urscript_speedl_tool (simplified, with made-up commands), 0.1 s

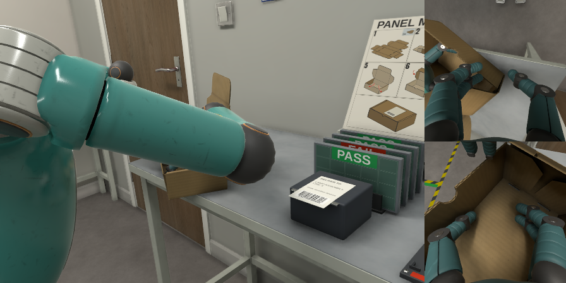R -128 369 924, -49 72 49, 62 -10 78, 69, tips 0 -42 145, 12 43 147, -12 43 147. L -218 318 976, 25 94 -24, -64 35 68, 44, tips 0 31 146, 12 -30 146, -12 -30 147. Base. Camera 1192, -3 31 95, 100 9 0

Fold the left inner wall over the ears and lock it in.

right: speedl(in_tool([0.000, 0.000, 0.000, 0.00, 0.00, 0.00]), a=5)
right: rq_move(67)
right: set_thumb([0.000, 0.005, -0.010])
right: set_index([0.000, 0.000, 0.000])
right: set_middle([0.000, 0.000, 0.000])
left: speedl(in_tool([0.000, 0.000, 0.000, 0.00, 0.00, 0.00]), a=5)
left: rq_move(159)
left: set_thumb([0.000, 0.000, 0.000])
left: set_index([0.000, 0.000, 0.000])
left: set_middle([0.000, 0.000, 0.000])
set_base([0.000, 0.000, 0.00])
